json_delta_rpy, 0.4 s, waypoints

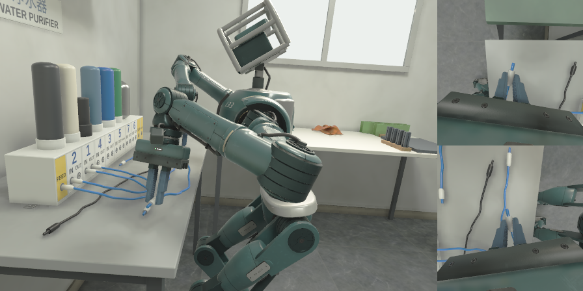R 287 -38 102, 7 -25 -96, -97 -25 -1, 12. L 284 403 99, 10 24 -96, 97 -26 4, 12. Base. Camera 164 981 363, -2 -97 -23, -100 0 7

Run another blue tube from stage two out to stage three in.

{"right": {"position": {"x": 77.0, "y": -8.4, "z": 34.7}, "rotation": {"roll": -0.1, "pitch": -0.8, "yaw": 27.2}, "grip": 0.00}, "left": {"position": {"x": 78.1, "y": -84.8, "z": 34.9}, "rotation": {"roll": 0.1, "pitch": -1.1, "yaw": -28.5}, "grip": 0.00}, "base": {"forward": 0.2, "left": 0.0, "turn_left": 0.0}}
